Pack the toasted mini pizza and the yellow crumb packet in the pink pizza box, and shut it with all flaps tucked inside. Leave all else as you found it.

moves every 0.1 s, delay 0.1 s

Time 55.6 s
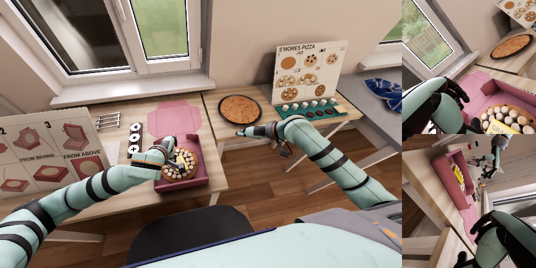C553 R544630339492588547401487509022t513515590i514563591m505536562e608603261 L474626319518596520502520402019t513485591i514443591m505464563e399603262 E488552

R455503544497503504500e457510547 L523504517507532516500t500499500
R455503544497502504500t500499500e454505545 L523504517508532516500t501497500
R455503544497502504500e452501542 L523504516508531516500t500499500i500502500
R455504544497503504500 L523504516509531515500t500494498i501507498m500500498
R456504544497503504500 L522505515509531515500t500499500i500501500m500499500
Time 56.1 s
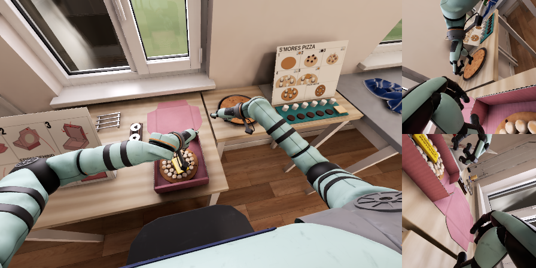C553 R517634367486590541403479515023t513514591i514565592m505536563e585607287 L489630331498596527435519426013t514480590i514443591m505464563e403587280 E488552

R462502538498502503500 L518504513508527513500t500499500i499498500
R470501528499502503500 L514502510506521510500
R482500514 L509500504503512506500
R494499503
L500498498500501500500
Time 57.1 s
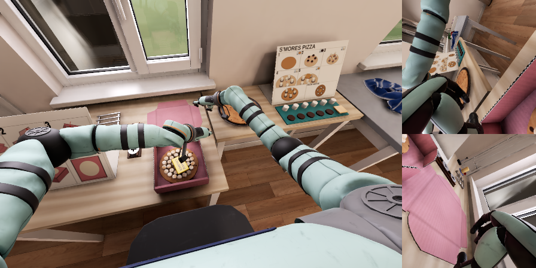C554 R500636385483591538405474519024t513514591i514565592m505536563e563601302 L497632338492591541407509463012t514478590i514443591m505463563e412574290 E488552

R500498497 L500498498
hold
L500498498
hold
hold
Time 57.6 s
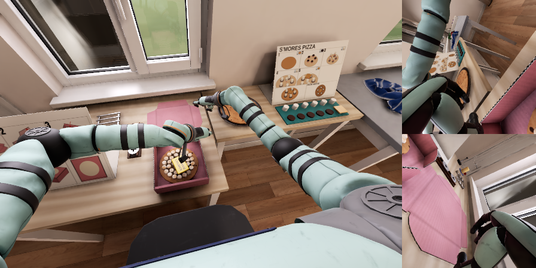C554 R500636385483591538405474519024t513514591i514565592m505536563e564601302 L498632338492591541407509463012t514478590i514443591m505463563e412574290 E488552

R497509501502500502500 L499504498
R495520502504500505500 L499509497
R496524503505500507500 L500515497501501500500
R497525502506500508500 L500519497
R497521501506500507500 L499520498
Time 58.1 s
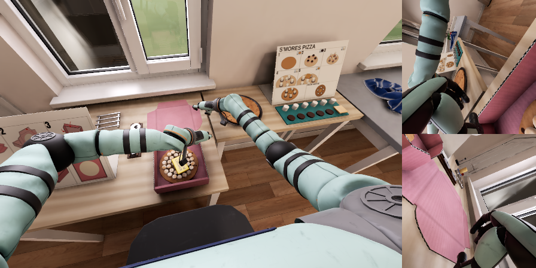C554 R498643386476588542407467518024t513514591i514565592m505536563e559603300 L498637337492591542407509464012t514478590i514443591m505463563e412578288 E488552

R498516500506500506500 L499518499
R499511499505500505500 L500515499
R500508499503500503500 L500511499
R500504499502500502500 L500505498
hold
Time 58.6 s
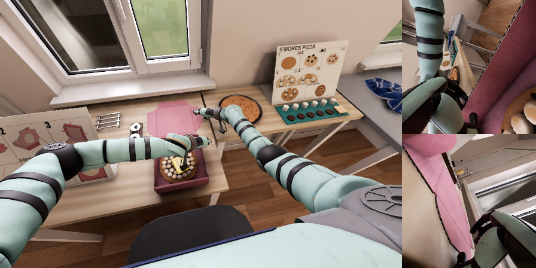C554 R497653388467580549412455514024t513514591i514565592m505536563e553605299 L497647337492590542407509464012t514478590i514443591m505463563e414584286 E488552

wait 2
Lt500498500i500502500
Rt501500499 Lt501496500i501504500
Lt501496500i501504500
Li500505500
Rt502500500 Lt500498500i500505500
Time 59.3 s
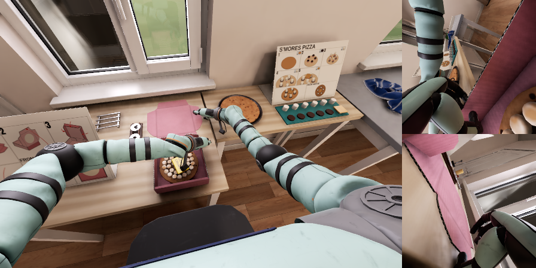C553 R497653388466580550412455513024t513514590i514565592m505536563e552605299 L498647337493590542407509464007t515475590i515446591m505463563e414585286 E488552

Lt500498500i500505500
Lt500498500i501505500
Rt501500500 Lt500498500i501505500
Lt500497500i501505500
Lt500497500i500503500
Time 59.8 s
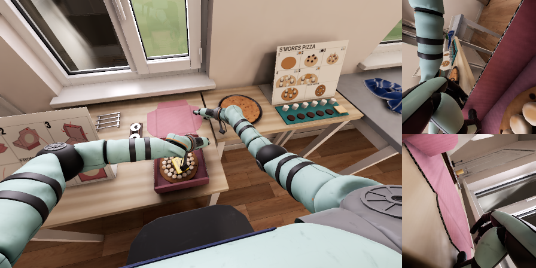C553 R497653388466580550412455513023t514514590i514565592m505536563e552605299 L498647337493590542407509464002t515472590i516452592m505463563e414585286 E488552

Rt500499501 L499499499t500496500i500500499
Lt500496500
Lt500496500i500499500
Lt500496500
Lt500499499i500502499m500500499
Lt501497498i501506497m500501498
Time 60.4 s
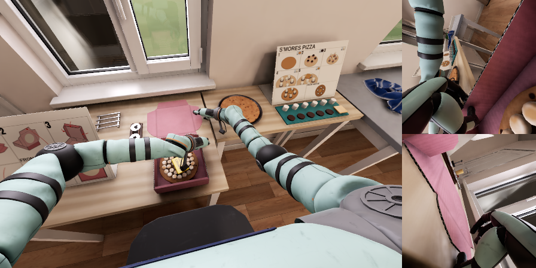C553 R497653388466580550412455513024t513514591i514565592m505536563e552605299 L497647337493590542407509464000t515466590i516453592m505463562e414585286 E488552

Lt501495496i501508495m500500497
L500498499t500498498i500505497
Rt500500499 L498495499t500499499i500503498m500500497
R499498498 L497490499
L497486498m500500497
R497498498t502500500 L497485498t501497499
R492498497 L498489498i501503498m500500497
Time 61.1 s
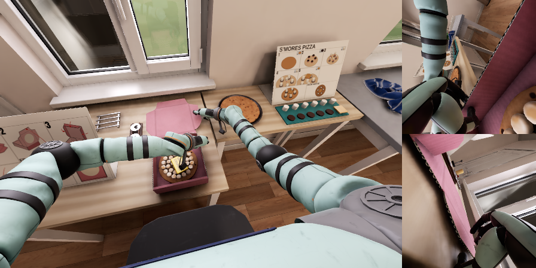C554 R497653387466580550412455513024t513514590i514565592m505536563e552605298 L497644337493590542407509464000t515467590i516454591m505463558e413583286 E488552

R487498496 L499494499t501496498i501504498
R485498495 Lt500495497i501505498m500500498
R485498495 L500499499t500494496i501505497m500499498
R491498497 L502505499t500493496i501506497
R497498498t500501500 L503510499t501492495i501506496
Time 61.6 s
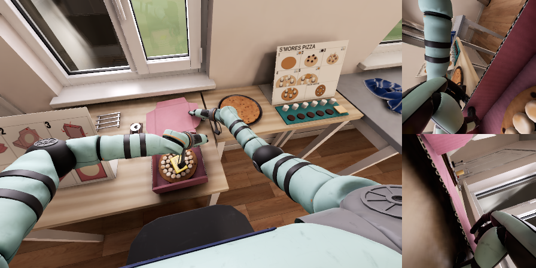C553 R490653386466580550412455513024t514514590i514565592m505536563e549606298 L496642337493590542407509464000t515467591i516455591m505463554e412581287 E488552

Rt500501500 L503510499
L503508499t501492496i501507496
L502504499
hold
hold
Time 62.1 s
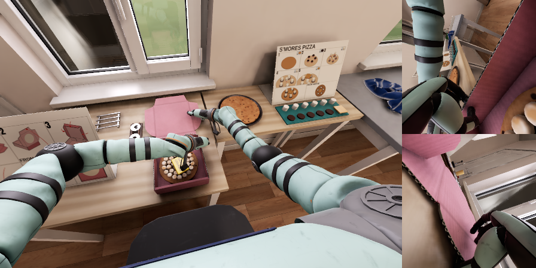C553 R490653386466580550412455513024t514514590i514565592m505536563e549606298 L498647337493590542407509464000t515467590i516455591m505462553e414585286 E488552

Rt500500501 Lt501496498i501504498
Rt500500501 L499499499t501500500i500501500
Rt500501500 L499498499500499500500t500501500i500499500
Rt500501499 L499497499t500502500i500498500
L499493499t500503500i500497500e499493503
L498488499t500503500i500497500
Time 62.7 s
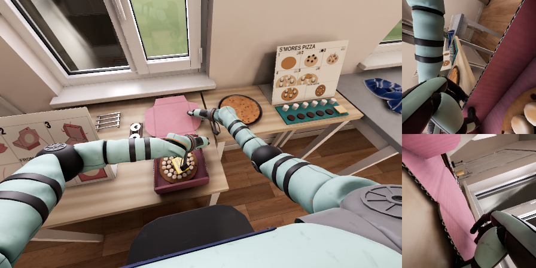C553 R490653386466580550412455514024t514514591i514565592m505536563e549606298 L497646337492591542407509464000t515468591i516454592m505462553e414585286 E488552

Rt501500500 L497483499t500508500i499492500m500501503
L496479501t499513500i498487500m500500505
L488483506499502501500t498516501i497483500m500500505
L479489510499504502500t499516503i498482503m500500505
L475494512500504502500t499516509i499482510m500501504
